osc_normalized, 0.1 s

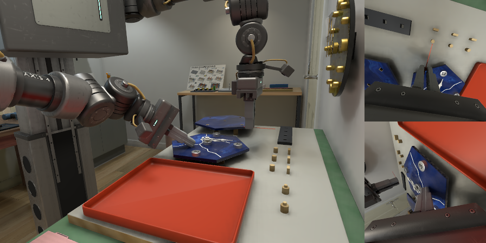R 429 75 55, 52 61 -60, -39 -45 -80, 0. L 545 189 88, 0 0 -100, 17 -99 0, 8. Base. Camera 737 -382 234, -57 79 -22, 82 57 -5

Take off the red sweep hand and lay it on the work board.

[0.000, 0.000, 0.000, 0.000, 0.000, 0.000, 1.00, 0.043, 0.038, -0.079, 0.000, 0.000, 0.000, 0.99, 0.000, 0.000, 0.000]
